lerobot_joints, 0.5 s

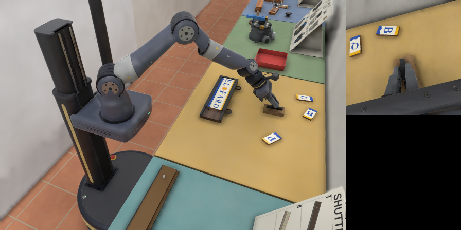R joints -28 60 59 -45 25 -119, 726 284 47, 70 3 -71, 6 -100 1, 11. Torso joints 499. Base. Camera 635 -730 795, -28 69 -67, 93 37 -1
{"j1.pos": -28.5, "j2.pos": 60.5, "j3.pos": 59.4, "j4.pos": -45.5, "j5.pos": 25.4, "j6.pos": -119.2, "grip.pos": 10, "t1.pos": 499.3, "forward.pos": 0.0, "left.pos": 0.0, "turn_left.pos": 0.0}

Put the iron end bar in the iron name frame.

{"j1.pos": -28.4, "j2.pos": 58.3, "j3.pos": 59.9, "j4.pos": -43.2, "j5.pos": 26.6, "j6.pos": -121.8, "grip.pos": 0, "t1.pos": 499.4, "forward.pos": 0.0, "left.pos": 0.0, "turn_left.pos": 0.0}
